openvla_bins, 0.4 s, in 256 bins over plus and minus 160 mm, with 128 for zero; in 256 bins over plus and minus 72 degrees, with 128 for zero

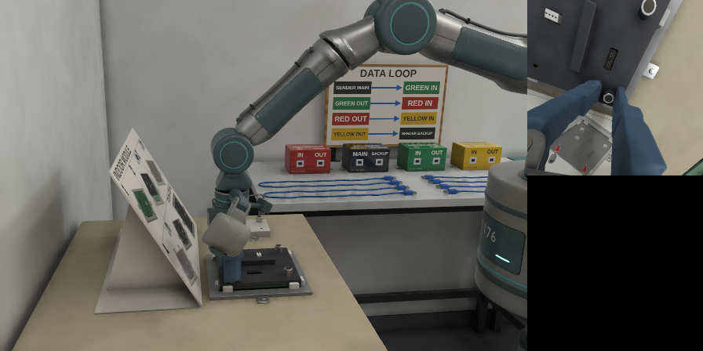R -62 193 1030, -2 96 27, 24 26 -93, 24. Base. Camera 498, 2 -96 -27

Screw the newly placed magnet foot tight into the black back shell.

133 127 132 129 44 105 67 128 128 128
